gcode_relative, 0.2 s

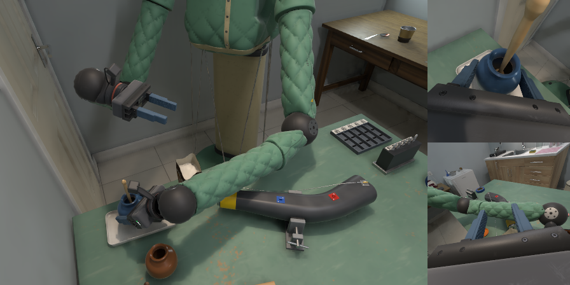R 719 100 320, -11 97 -22, 99 11 0, 50. L 863 30 69, -6 -82 -57, -100 7 0, 78. Camera 1201 446 719, -69 -31 -65, -40 92 -2

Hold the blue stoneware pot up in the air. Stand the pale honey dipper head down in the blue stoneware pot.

T1 G91 G1 X0.0 Y0.2 Z0.0
T2 G91 G1 X0.6 Y-0.2 Z-13.8 A0.0 B0.0 C0.0 S68.3
